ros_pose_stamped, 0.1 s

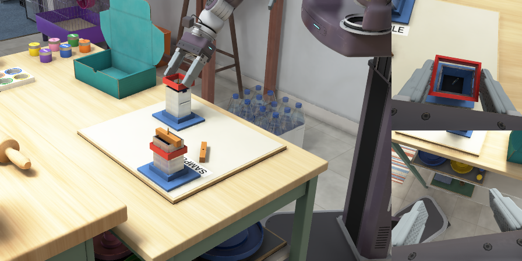R 272 -215 1075, 39 56 -73, 88 -45 13, 94. L 538 131 960, 53 39 -76, 58 -81 -2, 68. Base. Camera 605 1478 1532, -8 -87 -48, -100 8 1
right_pose: {position: {x: 0.2719, y: -0.2146, z: 1.0754}, orientation: {x: -0.781, y: -0.507, z: -0.339, w: 0.138}}
right_gripper: {position: 0.0940}
left_pose: {position: {x: 0.5375, y: 0.1309, z: 0.9603}, orientation: {x: -0.894, y: -0.283, z: -0.330, w: 0.113}}
left_gripper: {position: 0.0677}
base: {forward: 0.0000, left: 0.0000, turn_left: 0.000}

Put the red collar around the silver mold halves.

right_pose: {position: {x: 0.2720, y: -0.2147, z: 1.0753}, orientation: {x: -0.781, y: -0.507, z: -0.339, w: 0.138}}
left_pose: {position: {x: 0.5379, y: 0.1303, z: 0.9585}, orientation: {x: -0.894, y: -0.282, z: -0.329, w: 0.113}}
left_gripper: {position: 0.0579}
base: {forward: -0.0003, left: -0.0001, turn_left: 0.000}
